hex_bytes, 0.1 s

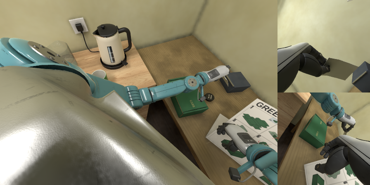R 341 481 65, 16 99 2, 5 -2 100, 30, tips 15 24 125, 21 69 125, 4 70 125. L 431 441 371, 71 54 46, -57 82 -8, 0, tips 16 -41 124, 22 -51 126, 5 -52 125. Base. Head 45 60. Camera 657, 0 86 51, 100 0 0

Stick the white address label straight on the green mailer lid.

800800800800800800B088008008008008008008008008008257EF811808822814FFF8008008008008008008008008007F17FA816800800
